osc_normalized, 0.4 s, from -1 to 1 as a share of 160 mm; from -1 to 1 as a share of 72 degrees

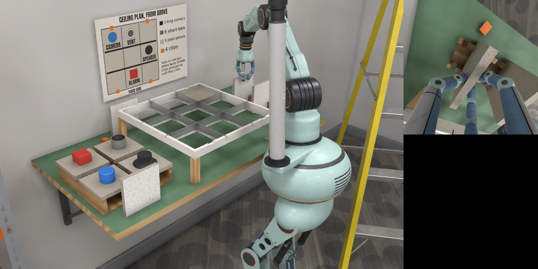R 525 -320 142, 0 0 -100, -100 1 0, 22, tips 0 -17 148, 17 11 148, -17 11 148. Base. Camera -790 1264 891, 63 -62 -47, -70 -72 0

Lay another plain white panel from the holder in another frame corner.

[0.000, 0.000, 0.000, 0.000, 0.000, 0.000, 0.93, 0.000, 0.033, -0.035, -0.007, -0.028, -0.027, -0.002, -0.029, -0.026, 0.000, 0.000, 0.000]
